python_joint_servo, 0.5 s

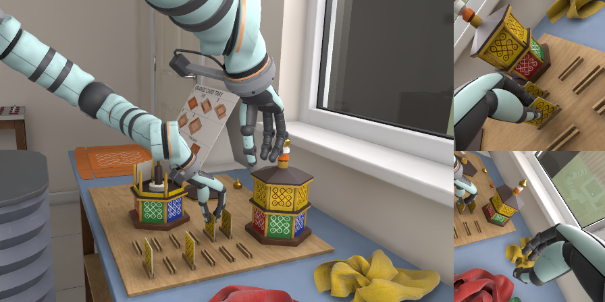R joints 66 95 -68 124 89 -49 42, 452 -291 270, 0 0 -100, 90 43 0, 23, tips 13 21 105, 18 57 105, 3 57 105. L joints 58 18 -72 84 45 -90 109, 493 -21 56, 0 0 -100, -100 1 0, 0, tips 12 -34 105, 18 -47 105, 3 -46 106. Torso joints 275. Base. Camera 172 -770 415, 41 88 -25, 91 -42 3
right.servo_j([1.160, 1.650, -1.179, 2.159, 1.556, -0.858, 0.734])
right.gripper.move(0.023)
right.move_thumb(0.013, 0.021, 0.105)
right.move_index(0.018, 0.057, 0.105)
right.move_middle(0.003, 0.057, 0.105)
left.servo_j([1.009, 0.313, -1.260, 1.470, 0.777, -1.579, 1.900])
left.gripper.move(0.000)
left.move_thumb(0.012, -0.034, 0.105)
left.move_index(0.018, -0.047, 0.105)
left.move_middle(0.003, -0.046, 0.106)
torso.move(0.275)
base.move(0.000, 0.000, 0.000)

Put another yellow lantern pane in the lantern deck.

right.move_thumb(0.013, 0.021, 0.104)
right.move_index(0.018, 0.058, 0.105)
right.move_middle(0.003, 0.058, 0.105)
left.servo_j([1.026, 0.341, -1.235, 1.526, 0.819, -1.607, 1.868])
left.move_thumb(0.014, -0.048, 0.100)
left.move_index(0.017, -0.040, 0.103)
left.move_middle(0.004, -0.041, 0.104)
